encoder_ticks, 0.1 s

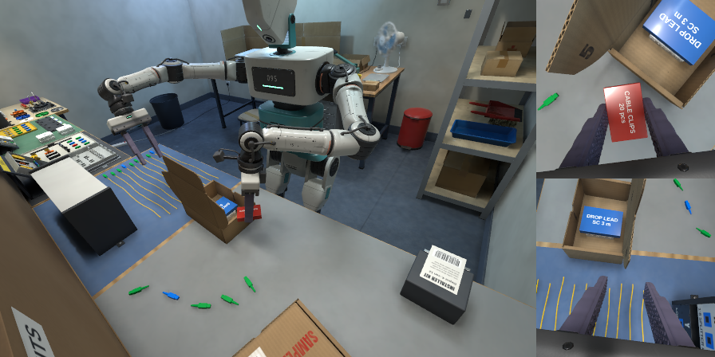R joints 102 40 -100 58 -54 80 -70, 605 -220 231, 7 50 -86, 100 -8 3, 52. L joints 72 37 -64 88 74 -93 0, 547 180 122, 13 -12 -98, -73 -69 -1, 49. Torso joints 360. Base. Camera 900 610 660, -58 -54 -60, -62 78 -11
3211,2498,910,2709,1439,2959,1256,52,2862,2463,1318,3053,2890,985,2048,49,360,0,0,2048

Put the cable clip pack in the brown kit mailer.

3211,2498,910,2711,1438,2958,1257,52,2864,2374,1306,3074,2829,949,2364,45,360,0,0,2048
